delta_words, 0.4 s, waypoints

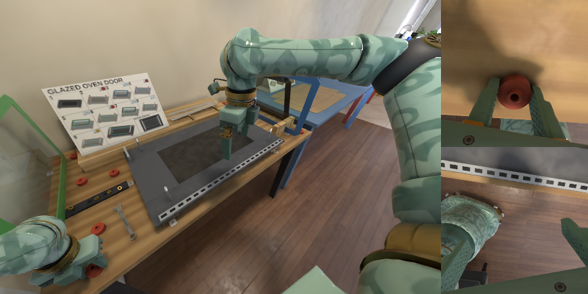R 46 260 328, 1 100 0, 49 0 87, 110. L -355 526 96, 1 100 0, 86 -1 50, 37. Base. Head -26 40. Camera 531, 0 65 76, 100 0 0

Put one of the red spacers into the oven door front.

R right 0 tipaway 0 L right 5 up 50 away 6 ccw 1 close 5 E501500
